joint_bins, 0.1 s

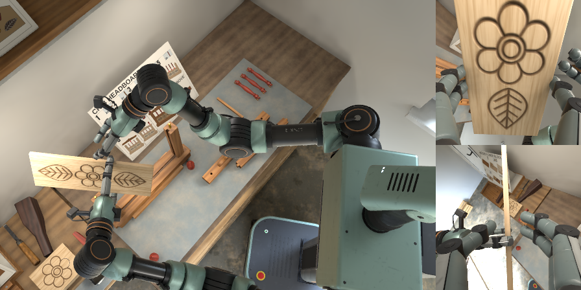R joints 68 -7 80 23 -103 108, 712 -73 594, 58 48 -65, 19 -87 -46, 34, tips 0 -26 145, 12 25 147, -12 25 147. L joints 60 -7 64 54 -91 114, 698 -18 503, 23 -86 -45, -12 -49 87, 112, tips 0 66 146, 12 -63 147, -12 -63 147. Torso joints 881. Base. Camera 368 185 1415, 6 -36 -93, -99 -17 0

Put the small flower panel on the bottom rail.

127 127 126 126 132 127 70 128 128 128 128 128 128 128 128 128 128 128 128 128 128 128 196 128 128 128 128 128 128 128 128 128 128 128 128 128
